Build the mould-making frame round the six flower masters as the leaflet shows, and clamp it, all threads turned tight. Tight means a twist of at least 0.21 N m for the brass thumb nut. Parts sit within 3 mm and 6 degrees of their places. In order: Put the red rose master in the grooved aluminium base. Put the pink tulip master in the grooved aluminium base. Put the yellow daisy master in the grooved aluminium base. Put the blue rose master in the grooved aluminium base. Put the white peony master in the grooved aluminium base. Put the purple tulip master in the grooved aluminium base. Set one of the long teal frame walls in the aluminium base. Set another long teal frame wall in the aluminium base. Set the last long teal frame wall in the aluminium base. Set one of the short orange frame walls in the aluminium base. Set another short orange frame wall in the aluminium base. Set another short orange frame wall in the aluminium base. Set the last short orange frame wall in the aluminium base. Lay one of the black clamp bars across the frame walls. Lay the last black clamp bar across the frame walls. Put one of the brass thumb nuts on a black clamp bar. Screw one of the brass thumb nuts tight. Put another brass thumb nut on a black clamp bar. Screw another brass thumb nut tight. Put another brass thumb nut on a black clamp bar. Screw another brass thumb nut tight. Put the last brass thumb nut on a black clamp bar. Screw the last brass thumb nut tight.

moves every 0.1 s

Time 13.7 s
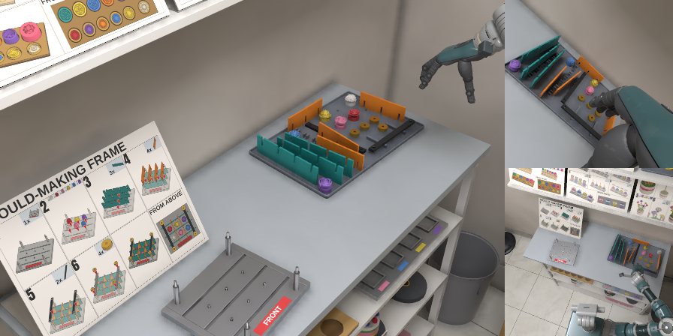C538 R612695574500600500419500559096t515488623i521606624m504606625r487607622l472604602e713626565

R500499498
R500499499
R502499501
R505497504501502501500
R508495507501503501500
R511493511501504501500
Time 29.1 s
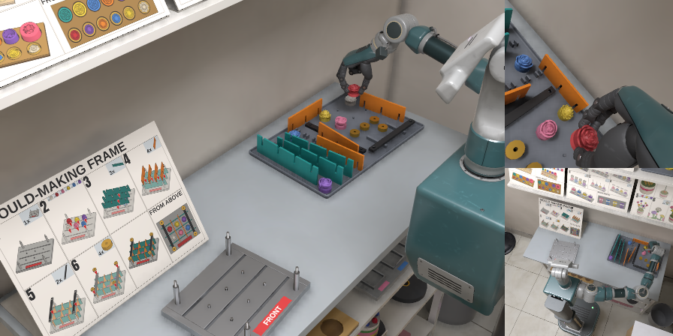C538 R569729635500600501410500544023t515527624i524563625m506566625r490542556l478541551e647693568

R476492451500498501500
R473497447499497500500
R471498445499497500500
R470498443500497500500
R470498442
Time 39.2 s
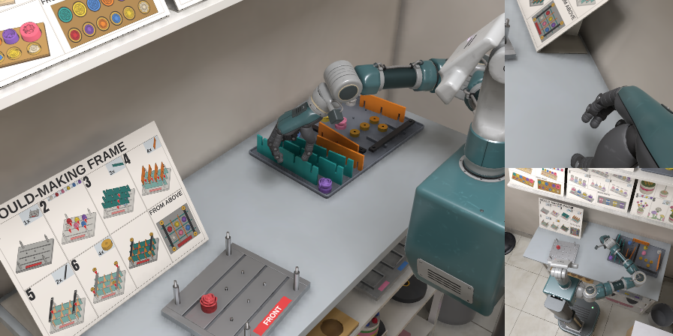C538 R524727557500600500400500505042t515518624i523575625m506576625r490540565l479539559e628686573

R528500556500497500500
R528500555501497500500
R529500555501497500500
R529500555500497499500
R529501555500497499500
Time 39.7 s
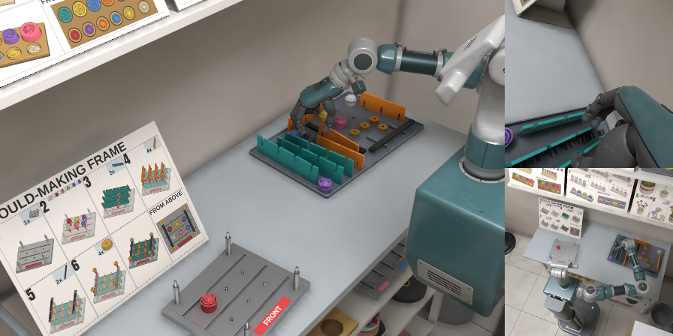C538 R539727587500600500400500500042t515518624i523575625m506576625r490540565l479539559e642686571

R528501555e506499498
R529500555501498500500e503498499
R529500555501497500500e496500501
R528502553501496500500e488502504
R525504548500496500500
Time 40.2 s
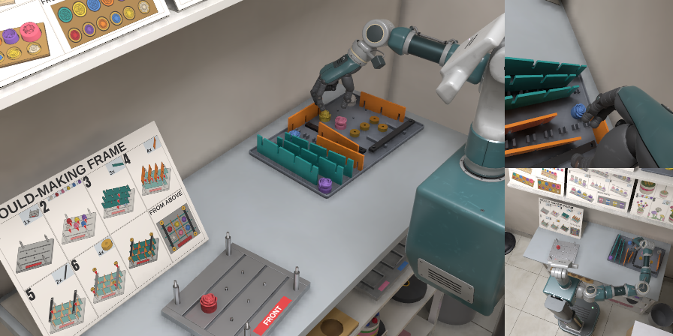C538 R554728616500600500400500495042t515518624i523575625m506576625r490540565l479539559e642686570

R522507542
R517516532501499499500
R513524523
R507526512
R503522504
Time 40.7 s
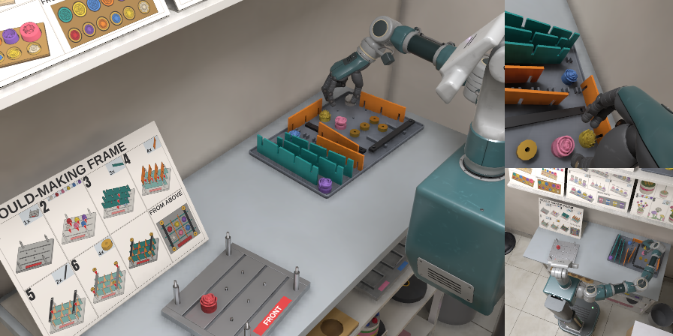C538 R562737632500600500400500493042t515518624i523575625m506576625r490540565l479539559e635689572

R500513498
R500504497
hold
hold
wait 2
R499498498
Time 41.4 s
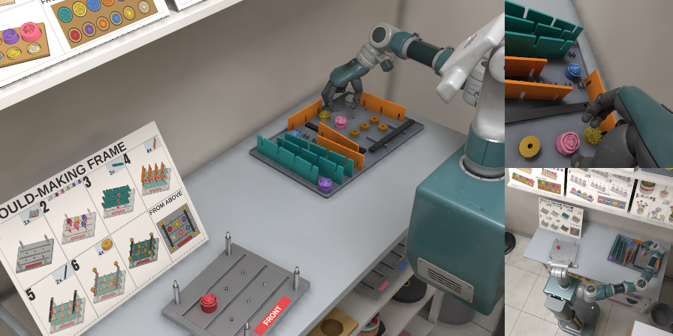C538 R562741632500600500400500493042t515518624i523575625m506576625r490540565l479539559e635690572

R499498497
hold
hold
hold
R500508498
R500517498
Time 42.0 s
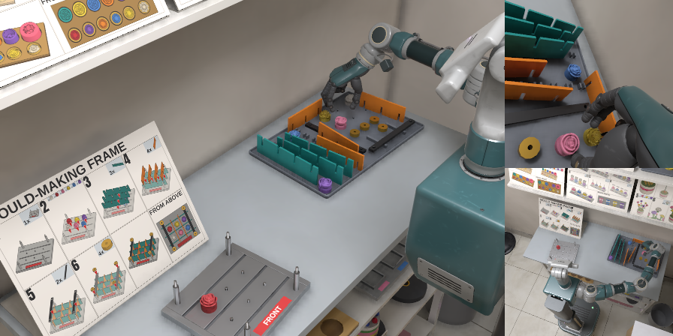C538 R562742632500600500400500493042t515518624i523575625m506576625r490540565l479539559e635691572

R500523497
R500522497
R501519498
R501516498e496503500
R501509498e496502501
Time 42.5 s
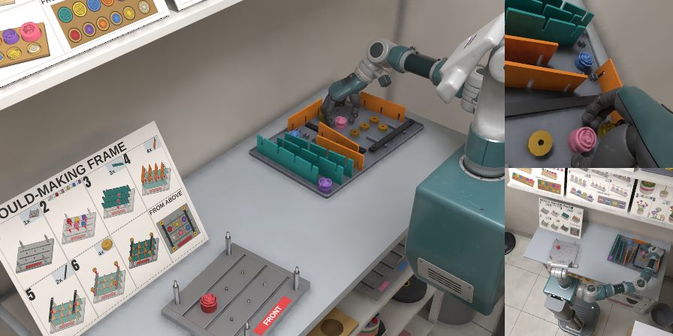C538 R562753632500600500400500493042t515518624i523575625m506576625r490540565l479539559e634694571

Re496503501
R500499498
Rt500503500i500498500m500497500
Rt500505500i500496500m500495500
Rt500505500m500495500
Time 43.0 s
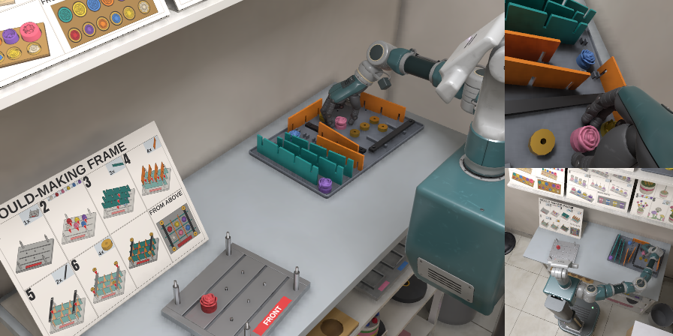C538 R562754632500600500400500493037t515521624i523573625m506573625r490540565l479539559e634695571

Rt500504500i500496500m500495500
Rt500504500i500496500m500495500
Ri500496500m500495500
Rt500504500i500496500m500495500
Rt500499500i500496500m500500499
Ri500496500
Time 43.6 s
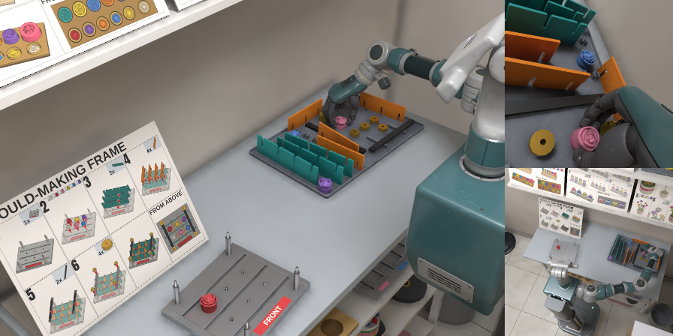C538 R562753632500600500400500493026t515525624i523565625m506567625r490540565l479539559e634695571

Ri500496500
Rt500503500i501500500m500498500
Rt501508498i500499499m500496499r500500499l500500499
Rt500506499m500497500r500500497l501500497
hold
R500499499t500505499i499498499m500497499r500500497l501500497
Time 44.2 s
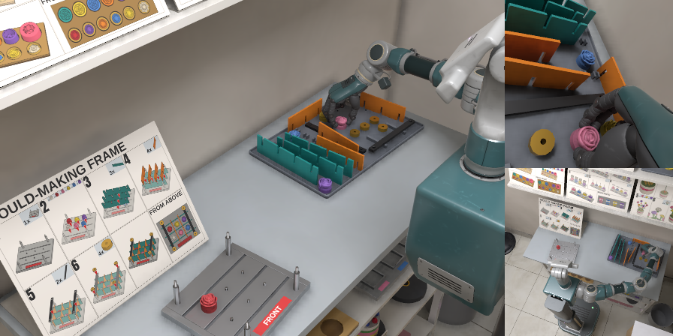C538 R562753632500600500400500493024t515526624i524564625m507566625r491540563l479539557e634695571

R500495499t500506499r500500497
R500491498t500507499i500498500m500496499l500500498
R500486498i500497500r500501497l500501498
R500485498t500507499m499495499l500501498
R500489499t500508498i499496499m499494498r499501498l500501498
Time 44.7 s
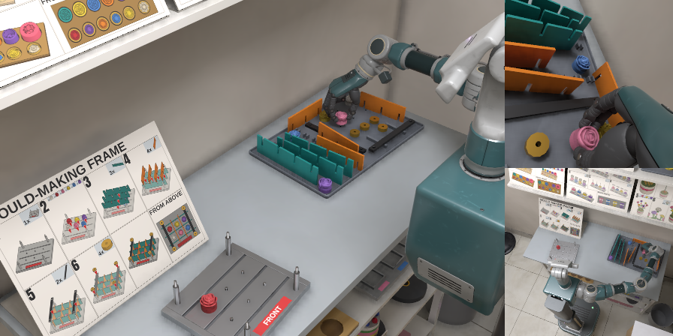C538 R562748632500600500400500493022t515527624i524564625m506565625r491541559l479540553e634693571

Ri499496499r499501498l500501498
Rt501509498
R500499498i500496499
R500497498m500494498r500501499l500501499
R500489498t500510498
R500480498i499496499r500501499
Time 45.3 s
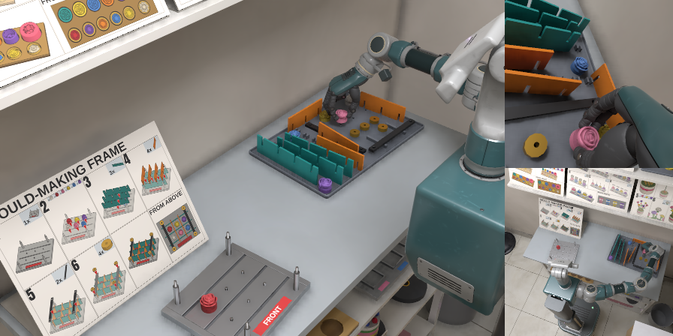C538 R562747632500600500400500493022t515527624i524563625m506565625r490542556l478542551e634693571

R500474498i499495499r500501499
R500472497t500511498m500493498
R497472489e505488501
R492472479t501512497m500492497
R487478467
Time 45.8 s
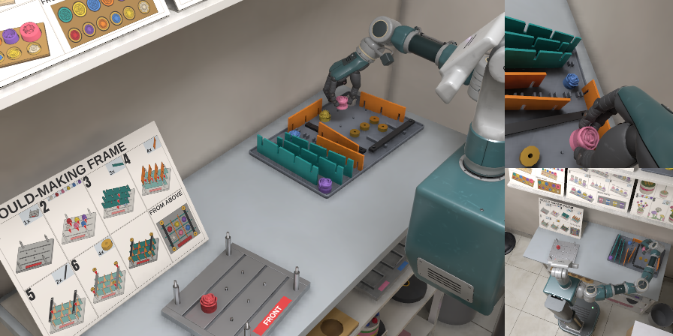C538 R560733628500600500400500493022t515527625i523563625m506565626r490543556l478542551e638687571

R483486457
R480494447499500501500
R478497441
R476499439e510497497
R475499438
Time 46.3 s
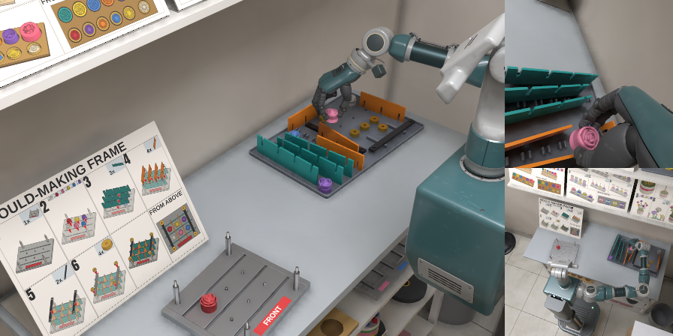C538 R550730602500600500400500493021t515528624i523563625m506565626r490543556l478542551e646686569

R476499438
R476499437
R476499438
R475499438500501500500
R475499438e479500506
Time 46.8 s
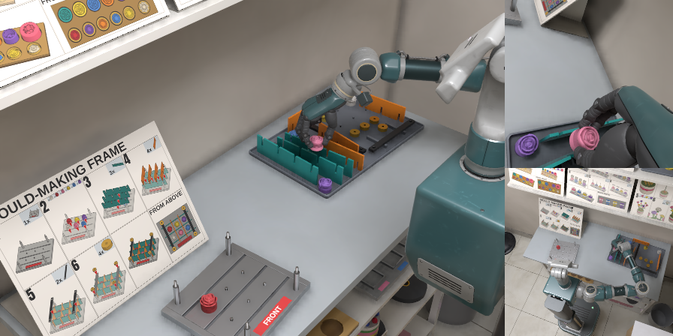C538 R537730570500600500400500494021t515528624i523563625m506565626r490543556l478542551e642686570

R476499437e473501506
R476499438e468503506
R476500438499500501500e463504505
R476500438e458504504
R476499437
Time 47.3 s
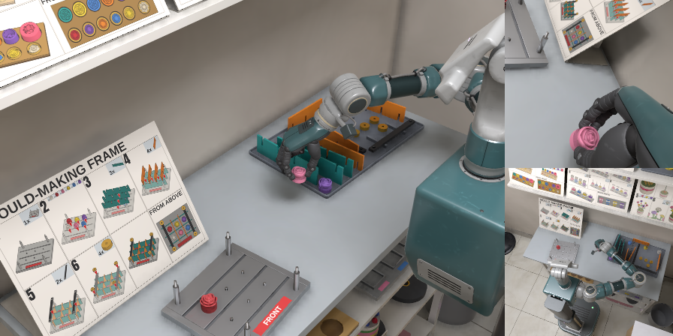C538 R525730539500600500400500494021t515528624i523563625m506565626r490543556l478542551e624687573

R476499437
R476499438
R476499438
R476499438e438503484
R476500438e437500478
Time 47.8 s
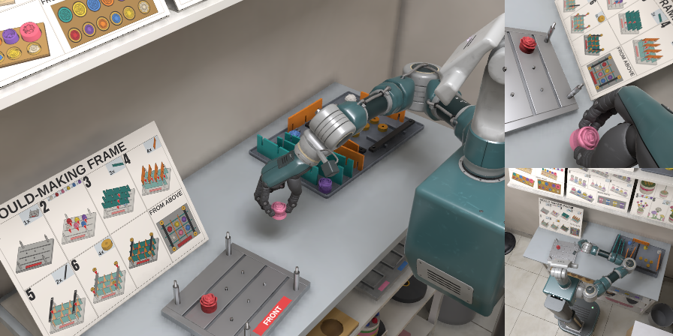C538 R512730507500600499400500494021t515528624i523563625m506565626r490543556l478542551e593690569

R476500438e438501472
R477500439e441502467
R478502441e446502464
R480505446500500501500
R482509453
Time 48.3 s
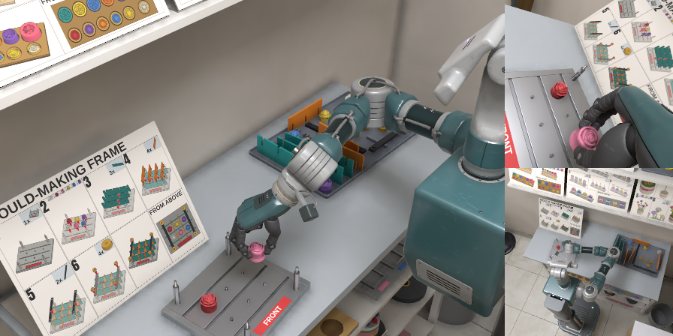C538 R500731478500600499400500494021t515528624i523563625m506565626r490543556l478542551e564691552

R488517466
R493524478
R497527490
R499525497
R501522499e503510500
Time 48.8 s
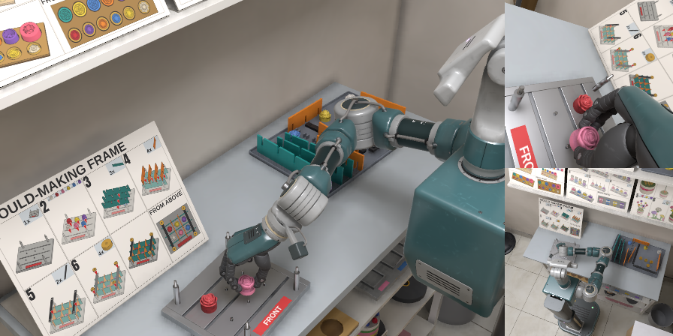C538 R496742467500600499400500494021t515528624i523563625m506565626r490543556l478542551e557698544

R501519499m500491496
R500512499
hold
hold
R501499499
hold
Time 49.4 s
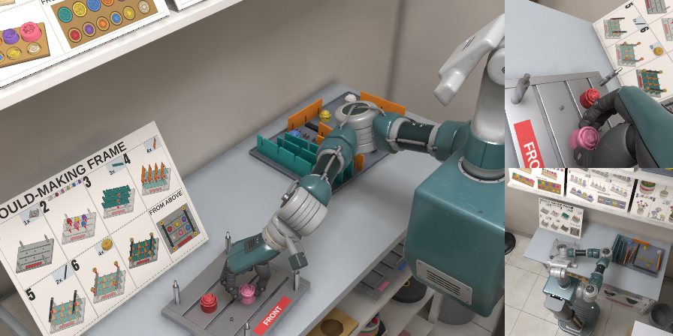C538 R496747468499600499400499494021t515527624i523563625m506565625r490543556l478542551e558701544

hold
R501500500
hold
hold
hold
R500504499
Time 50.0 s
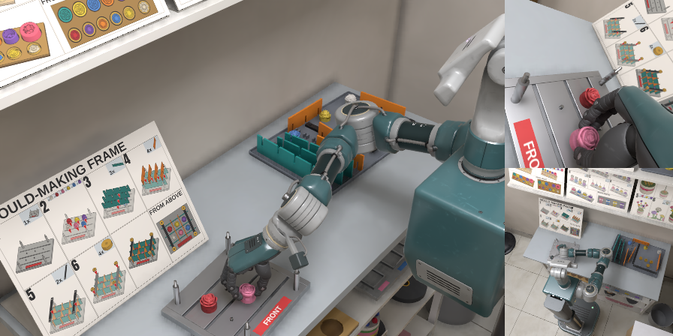C538 R496747468499600499400499494021t515527624i523563625m506565625r490543556l478542551e558701544

R500507499
R500508499
R500507499
R500508499i500497499
R499508500
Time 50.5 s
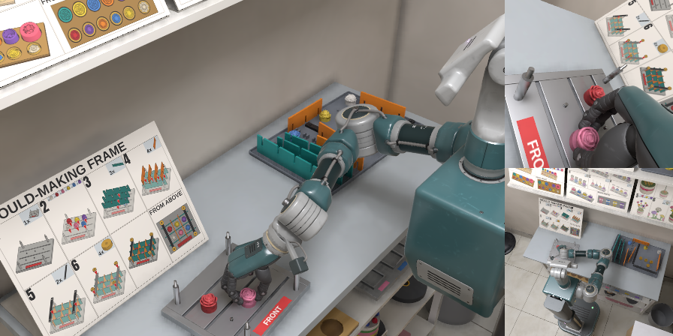C538 R496750467499600499400499494022t515526624i524562625m506564625r490543556l478542551e558703544

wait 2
Rt500510498i500499500m500494498
Rt500503499m500498499
Rt500499500i500501500m500501500
Rt500499500m500502500
Rt500499500i500503500m500503500
Rt500498500i500504500m500503500
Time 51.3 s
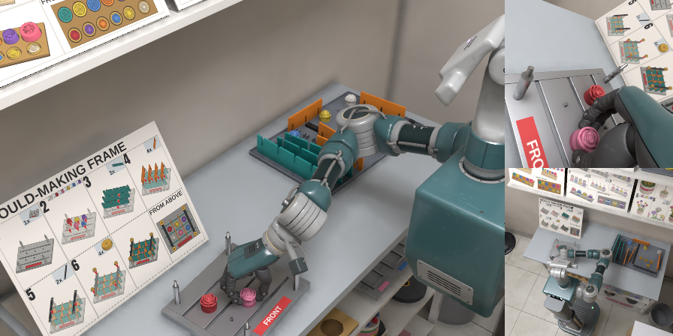C538 R496751468499600499400499494027t515523624i524563625m507565624r490543556l478542551e559703544

Rt500496500i500508501m500506501r500499501l500499501
Rt500496500i500510500m500507501r500499502l500500503
Rt500496500i500507501r500498506l500499503
Ri500503500r500499504l501498506
Rl501499503
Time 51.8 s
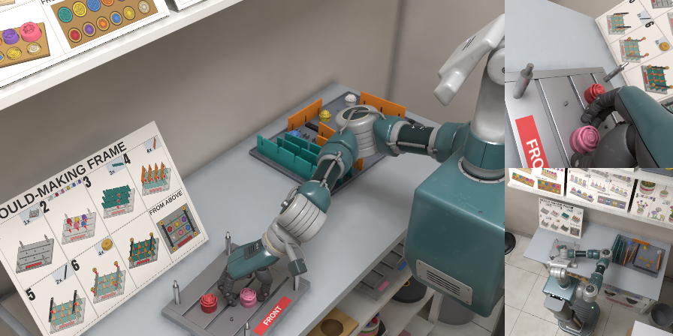C538 R496752468500600499400500494040t515519624i524574626m507573625r490541561l478540555e559703544

Rr500500502l500500503
Rl500500502
Rr500500502
Rr500500502
R501499499r500500502l501500501
R501490499r500500502
R500480499t500501500r500500502l500499501
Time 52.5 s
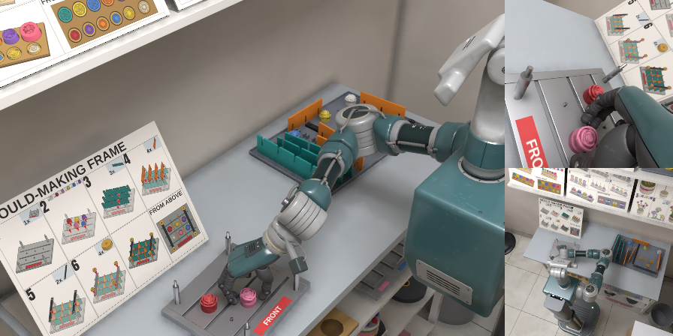C538 R496749468500600499400500494041t515517624i524574625m507573625r490541565l479540559e558703544

R500472499t500502500
R500469500t500501500i500502500m500502500e496480502
R503469507
R505470515
R509478527500502500500
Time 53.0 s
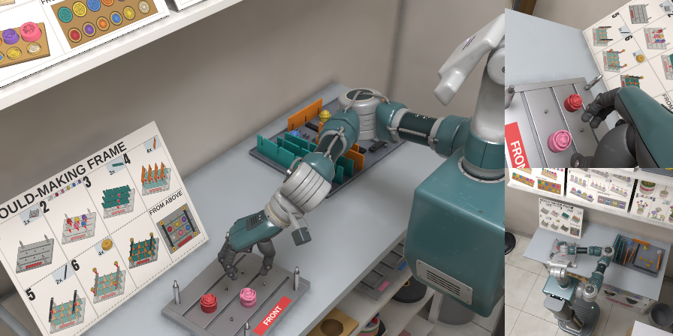C538 R497734472499600499400499494042t515519624i524576625m507575625r490541566l478539560e559694547

R512486535500506499500
R513493539500516499500
R513496540500525500500
R515499546501528500500e523496519
R518500554501526499500
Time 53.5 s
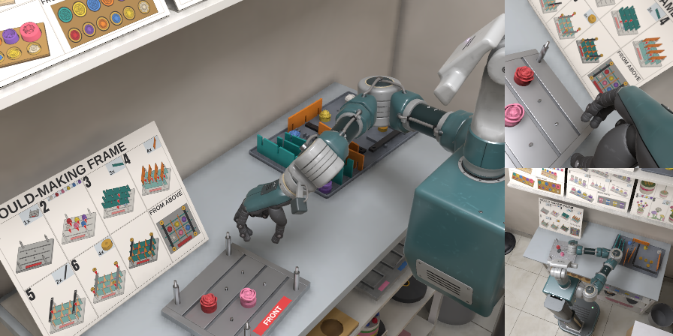C538 R504731495499600499404500529042t515519624i524576625m507575625r490541566l478539560e570692557

R519500560501524499500
R520500561500523500500
R520500560500523500500
R519500559501523499500e540497518
R519500559501523499500e539495515
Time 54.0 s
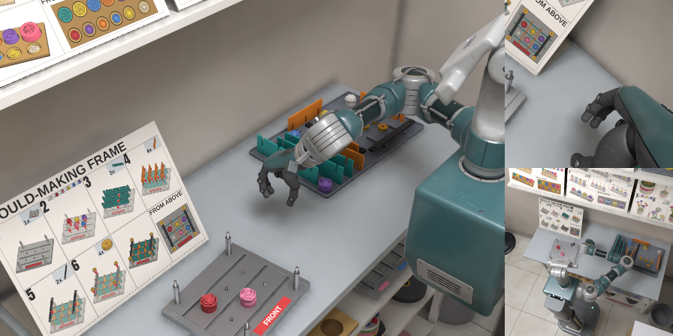C538 R515731526500600499424500565042t515519624i524576625m507575625r490541566l478539560e590692568

R519500560501523500500e538494512
R519500560500523500500
R519499560500523499500
R519499560501523499500
R519500560501523500500
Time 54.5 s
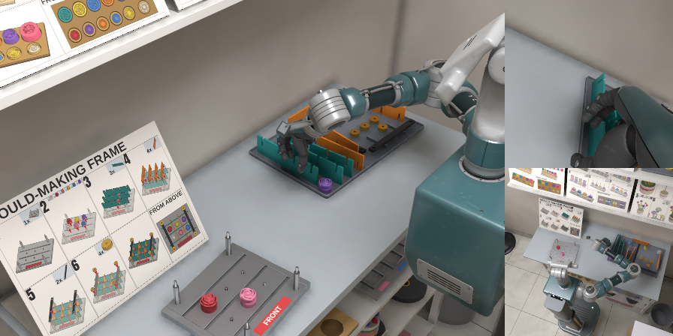C538 R525731558500600499456501590042t515519624i524576625m507575625r490541566l478539560e608690573

R519500559501522500500e526497503
R520500560501523500500e521494502
R520499560501523499500
R519499559501523499500
R519499559501523500500
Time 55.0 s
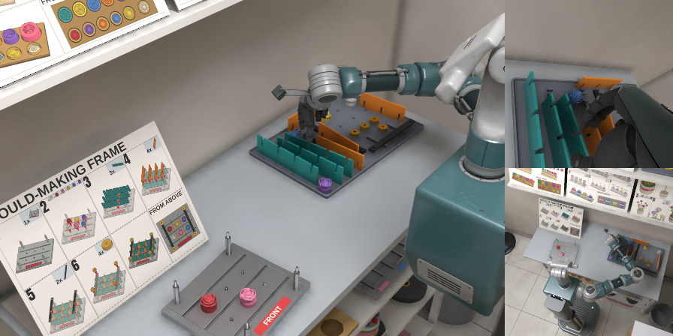C538 R535731590500600499496501600042t515519624i524576625m507575625r490541566l478539560e618688573

R519500559501523500500
R520499560501523500500e500498500
R519499559501523500500e495497500
R519499557501524500500e487497500
R517500554501526500500e479499499
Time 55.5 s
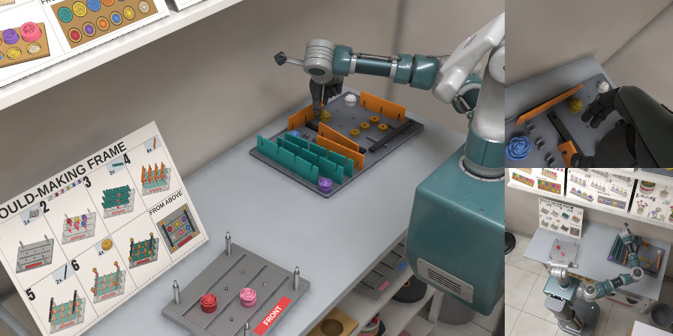C538 R545732621500600499537501593042t515519624i524576625m507575625r490541566l478539560e617687573

R514500545501525500500e475499498
R511503536501521499500e473500497
R511508533501513499500e478501497
R511515533e483503497
R507519523
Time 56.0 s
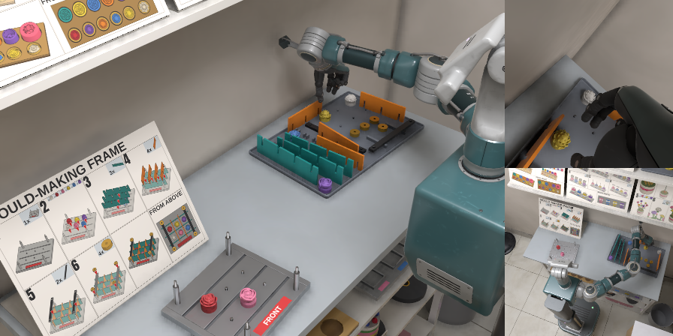C538 R552737641501600498560501580042t515519624i524576625m507575625r490541566l478539560e606687572

R503520509
R499513500
hold
hold
R500499498
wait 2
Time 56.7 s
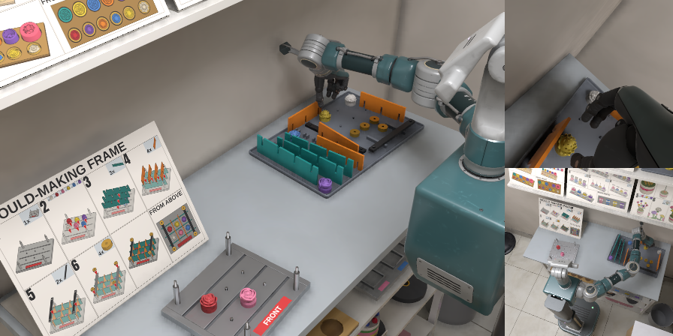C538 R552741642501600499559500580042t515519624i524576625m507575625r490541566l478539560e604690572

hold
R500499497
hold
R500499498
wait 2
R500507498
R500516498501500501500
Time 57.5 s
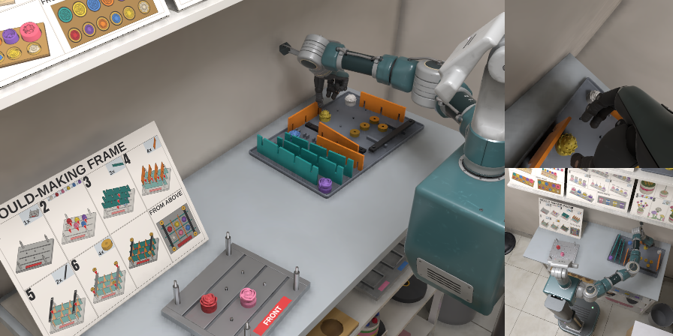C538 R551742642500600499559500580042t515519624i524576625m507575625r490541566l478539560e604690572

R500523499
R501523499
R500520498
R501516498
R500508498
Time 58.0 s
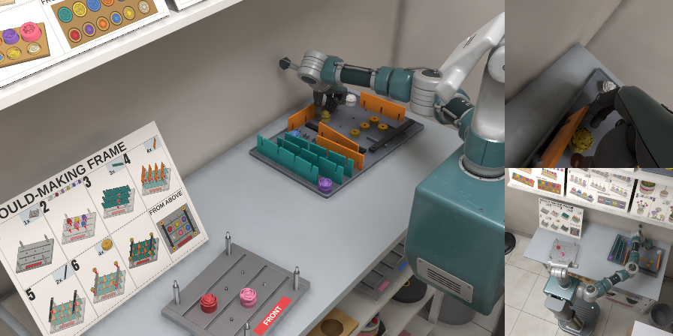C538 R551753642500600500559500580042t515519624i524576625m507575625r490541566l478539560e603695571

hold
hold
Rt500503500i500497500m500497500
Rt500505500i500495500m500495500
Rt500505500m500495500
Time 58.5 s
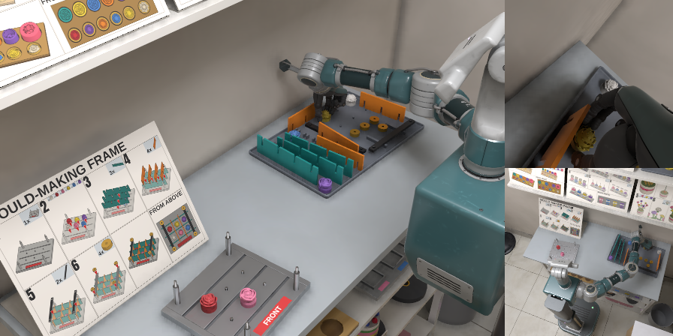C538 R551754642500600500559500580035t515522624i524572625m507572625r490541566l478539560e603696571

Rt500504500i500495500m500495500
Rt500504500i500495500m500495500
Rt500504500i500495500m500495500
Rt499500500i499500500m500499500
Rt500505499i499499500m500498499r500500499l501500499
Rt500510498i499497499m499496498r500500497l501501498
